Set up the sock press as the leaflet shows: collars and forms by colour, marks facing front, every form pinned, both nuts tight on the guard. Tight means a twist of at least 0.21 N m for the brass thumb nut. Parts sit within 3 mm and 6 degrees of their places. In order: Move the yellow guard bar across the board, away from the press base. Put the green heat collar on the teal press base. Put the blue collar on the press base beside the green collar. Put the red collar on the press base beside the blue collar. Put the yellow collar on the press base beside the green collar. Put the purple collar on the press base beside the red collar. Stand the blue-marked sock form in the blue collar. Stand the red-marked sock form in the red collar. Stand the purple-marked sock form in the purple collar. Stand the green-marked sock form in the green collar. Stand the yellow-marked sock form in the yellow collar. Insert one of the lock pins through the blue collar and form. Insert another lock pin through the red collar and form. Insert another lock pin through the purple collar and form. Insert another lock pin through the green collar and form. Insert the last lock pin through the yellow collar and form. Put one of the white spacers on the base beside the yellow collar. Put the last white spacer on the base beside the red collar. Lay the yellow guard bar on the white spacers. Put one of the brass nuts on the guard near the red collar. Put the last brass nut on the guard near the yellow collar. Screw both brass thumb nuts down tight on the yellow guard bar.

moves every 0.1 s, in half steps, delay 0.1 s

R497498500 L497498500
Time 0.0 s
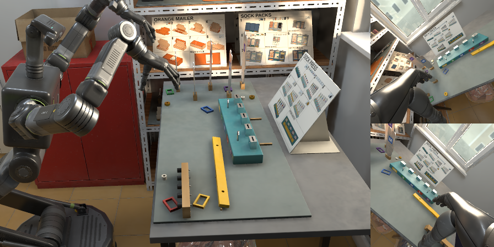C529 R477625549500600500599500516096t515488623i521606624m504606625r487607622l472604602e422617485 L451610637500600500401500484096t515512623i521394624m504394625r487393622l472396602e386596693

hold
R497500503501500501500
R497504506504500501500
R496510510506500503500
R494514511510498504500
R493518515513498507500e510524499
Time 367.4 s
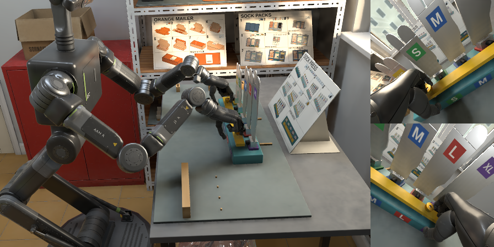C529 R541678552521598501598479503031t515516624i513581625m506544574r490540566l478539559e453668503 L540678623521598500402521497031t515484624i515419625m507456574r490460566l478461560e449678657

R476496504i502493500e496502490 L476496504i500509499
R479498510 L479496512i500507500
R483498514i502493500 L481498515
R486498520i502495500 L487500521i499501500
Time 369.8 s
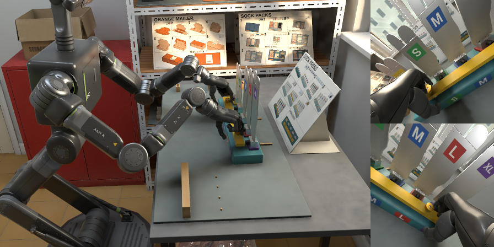C529 R541678552521598501598479503031t515516624i514581625m506544574r490540566l478539559e454668502 L540678623521598501402521497031t515484624i515418626m507456574r490460566l478461560e449678657

R476496504i502493500 L476498504
R479498510i502493500 L477498511i500508499
R481498515 L481498515
R487498521 L487500521i499501500
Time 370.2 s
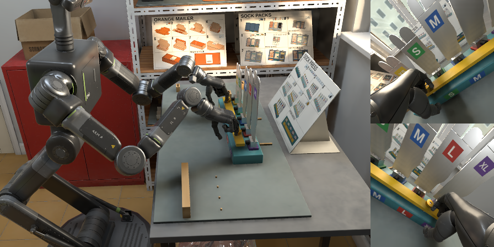C529 R538678552521598501598479502028t515516624i515575625m506544574r490540566l478539559e452669501 L536678623521598500402521498026t515484624i516427625m507456574r490460566l478461560e447679658

R491498523i501499500 L493498521i499498500
R497498523i501501500 L495498521i499495500
R501500521i501503500 L501498521i499493500
R507498521i501504501 L507500521i499492501
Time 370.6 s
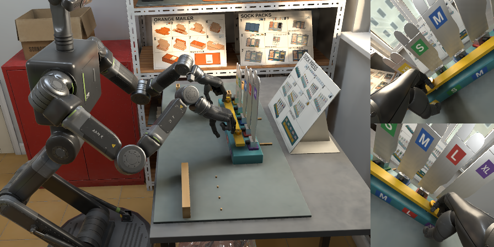C529 R536678555521598501598479502026t515516624i516571625m506544574r490540566l478539559e452670503 L534678626521598501402521498026t515483624i515429625m507456574r490460566l478461560e445679660

R511498520i500506501 L512500519i499491501
R517498514i500507501 L517500514i499490501
R520500509i499508501 L521500507i499489501
R523500500i499509501 L523500500i499488501
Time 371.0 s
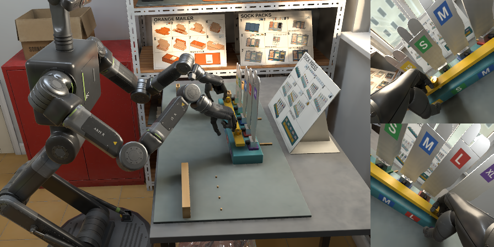C529 R538678559521598501598479503027t515516624i516572625m506544574r490540566l478539559e454669506 L536678630521598501402521497026t515483624i515428625m507456574r490460566l478461560e445679662

R524498493i499510500 L524500493i500488501
R523498486 L520498486i500491500
R519496482i498508500 L516496482i501495500
R512496478 L509496480i501502500
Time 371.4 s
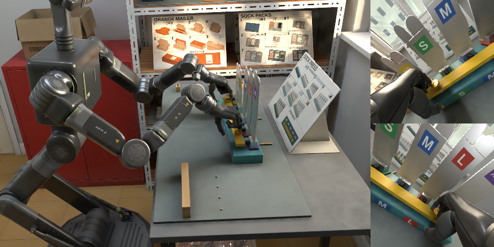C529 R542678559521598501598479503031t515516624i517580625m506544574r490540566l478539559e455667507 L540678629521598501402521497032t515483624i514416626m507456574r490460566l478461560e447677661

R506496477i497501500 L505494482i500506500
Ri498498500 L502496487i500507500
Ri499496500 L499496493i500507499
Ri500495500
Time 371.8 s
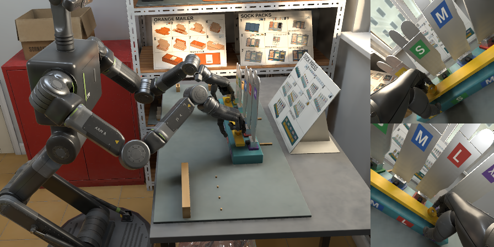C529 R544678556521598501598479503033t515516624i513583626m506544574r490540566l478539559e455667506 L542678627521598501402521497031t515484624i514419626m507456574r490460566l478461560e449677658

Ri501495500 Li501506499
R497496497i501494500 Li501507500
R496496496i501494499 L496496496i501507500
R493498490i501493499 L493498490i501508500
R490498484i501493499 L492498483i501508500
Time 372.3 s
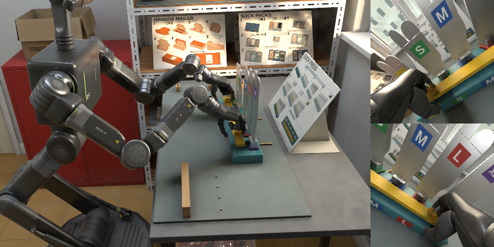C529 R544678556521598501598479503032t515516624i514581625m506544574r490540566l478539559e455667506 L542678627521598501402521497030t515484624i515420625m507456574r490460566l478461560e449677658

R488498481i501491499 L486498480i501509499
R485496481 L483496480
R480496486i501490500 L478498486i501511499
R476496493i501490500e493502484 L475498491i501511499
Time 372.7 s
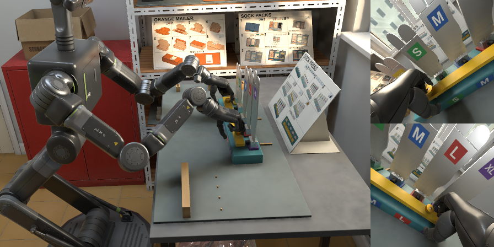C529 R542678552521598501598479503031t515516624i514580625m506544574r490540566l478539559e454668504 L541678623521598500402521497030t515484624i515420625m507456574r490460566l478461560e449678657

R475498500i502491500 L475498500
R476498507i502492499 L477498505
R480500511 L481498512
R483500517i501497500 L484498513i499496500
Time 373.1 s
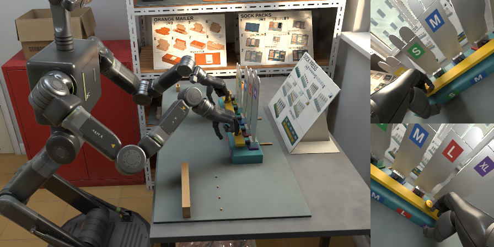C529 R538678552521598501598479502027t515516624i515572625m506544574r490540566l478539559e452668501 L536678623521598501402521497025t515484624i516430625m507456574r490460566l478461560e447679657

R487500518i501500500 L488498517i499493501
R490498521i500502501 L491498517i499492501
R497498520i499505500 L498498521i499493501
R503498520i499506500 L503500520i498492500
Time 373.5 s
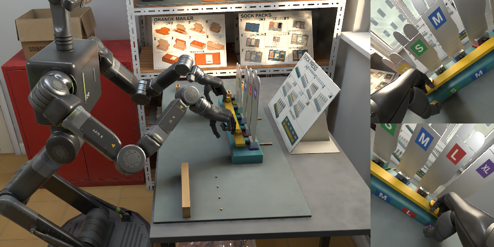C529 R536678555521598501598479503027t515516624i516572625m506544574r490540566l478539559e452669502 L534678626521598500402521498026t515483624i516427625m507456574r490460566l478461560e445679660

R508498517i499506500 L508500520
R513498516i499507501 L514500520i498490500
R517498512i499508501 L518500516i498489501
R521498507i499509501 L523500509i498487501
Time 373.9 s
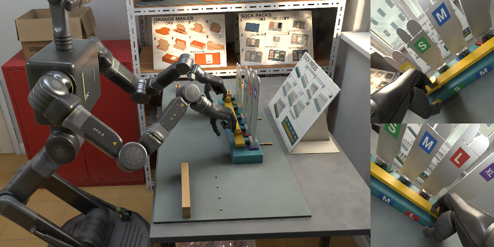C529 R537678559521598501598479503027t515516624i515572625m506544574r490540566l478539559e453669505 L535678629521598501402521497026t515483624i515429624m507456574r490460566l478461560e445679661

R524498499i499510501 L524500499i499487501
R524498490i499510501 L523498492i500489500
R520498483i499508500 L519496485i501494500
R516496479i499507500 L513496482i501502500
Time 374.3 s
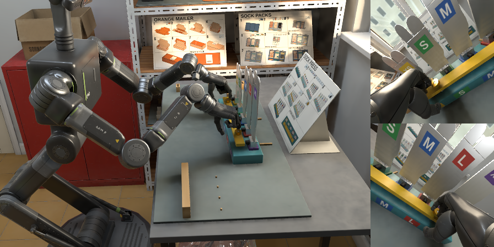C529 R541678560521598501598479504030t515516624i515578626m506544574r490540566l478539559e455667507 L540678630521598501402521497032t515483624i514415625m507456574r490460566l478461560e447678661

R509496477 L507496482i501507500
R505496476i499500500 L505496482i501508500
R499498479i500495500 L500496480i501507500
R495498480i500494500 L495498480i501506500
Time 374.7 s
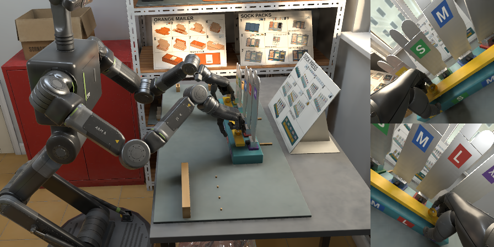C529 R544678556521598501598479503033t515516624i515584626m506544574r490540566l478539559e455666506 L542678627521598501402521497031t515484624i514419626m507456574r490460566l478461560e449677658

R489498480i500493499 L489498480i501507499
R485498484i501493499 L482498481
R480498486i501492499 L478498486i501508499
R477496491i501492500 L475498491
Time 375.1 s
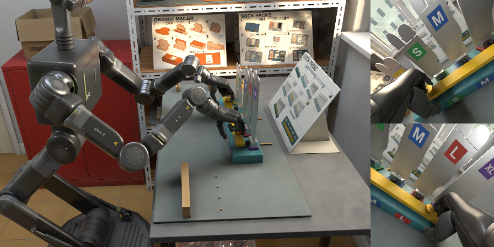C529 R542678553521598501598479503032t515516624i514582625m506544574r490540566l478539559e454667503 L540678623521598501402521497031t515484624i515419625m507456574r490460566l478461560e449678657

R476496498i501491500 L476496498i500509499
R477496505i501492500 L477496505i500509500
R479498512i501493499 L479498512
R481498515 L483500517i499503500
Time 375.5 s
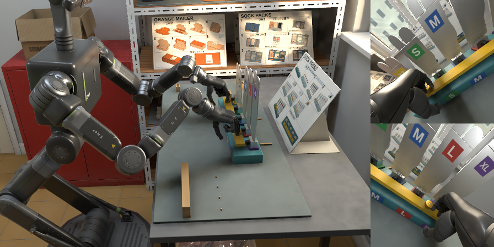C529 R538678552521598501598479502029t515516624i514576625m506544574r490540566l478539559e452669501 L536677622521598500402521498027t515484624i516427625m507456574r490460566l478461560e447679657

R486498520i501497500 L487500521i499501500
R493498521i501501500 L493498521i499497500
R497498520i500504501 L497498520i499495500
R501498518i500506501 L501498518i499493500
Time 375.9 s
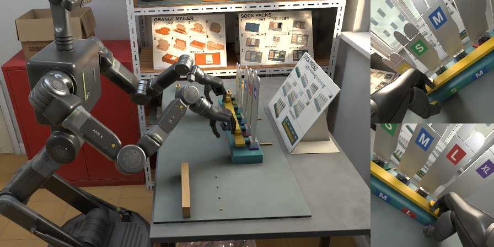C529 R536678555521598501598479503026t515516624i516571625m506544574r490540566l478539559e452670503 L534678626521598500402521498026t515483624i516429625m507456574r490460566l478461560e445679659

R508498517i499507501 L507500518i499492500
R513498516i499507500 L512498519i499491501
R517498512i499508500 L517498514i499490501
R521498507i499510501 L523498509i498488501
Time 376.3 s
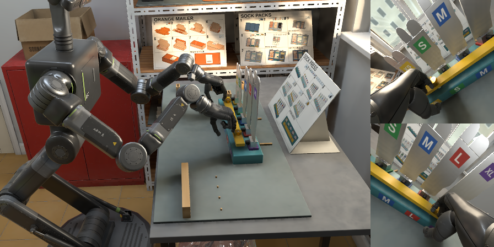C529 R537678558521598501598479503026t515516624i515571625m506544574r490540566l478539559e453669506 L535678629521598501402521497025t515483624i516429624m507456574r490460566l478461560e445679661

R524498502i499511501 L524500502i499487501
R527498496i499512501 L527500496i499487501
R526500489i499509500 L527498490i500491500
R527498485 L526496486i501499500
